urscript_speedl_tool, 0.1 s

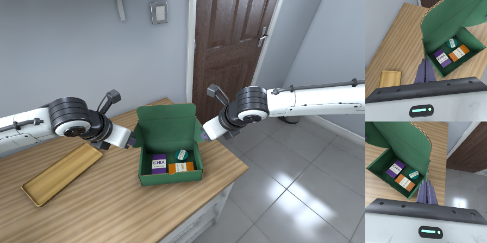R 82 417 397, -25 85 46, 82 -7 57, 2. L -178 417 369, 14 85 51, 93 7 -37, 2. Base. Camera 1361, 0 66 75, 100 0 0

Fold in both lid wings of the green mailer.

speedl(in_tool([0.006, -0.081, 0.014, -0.58, 0.16, 1.19]), a=5) # right
rq_move(255) # right
speedl(in_tool([0.003, 0.074, 0.020, 0.57, 0.17, -1.21]), a=5) # left
rq_move(254) # left
set_base([0.000, 0.000, 0.00])
